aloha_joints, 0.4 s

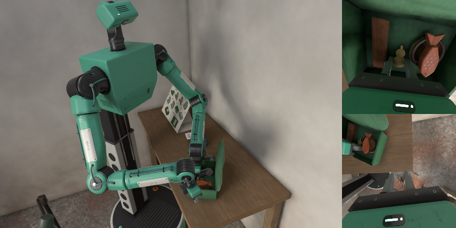R joints 20 20 -31 95 38 -94 -26, 540 -152 178, 1 22 -98, 86 -50 -10, 28. L joints 30 25 -79 87 36 -72 91, 418 85 18, 0 -1 -100, 43 -91 1, 35. Torso joints 877. Base. Camera 910 -731 1016, -54 68 -50, 81 57 -9
[0.523, 0.429, -1.379, 1.511, 0.626, -1.252, 1.582, 0.32, 0.351, 0.354, -0.542, 1.653, 0.663, -1.641, -0.458, 0.26, 0.877, 0.000, 0.000, 0.000]

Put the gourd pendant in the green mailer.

[0.524, 0.434, -1.377, 1.511, 0.631, -1.250, 1.577, 0.44, 0.402, 0.334, -0.580, 1.613, 0.687, -1.665, -0.524, 0.46, 0.877, 0.000, 0.000, 0.000]
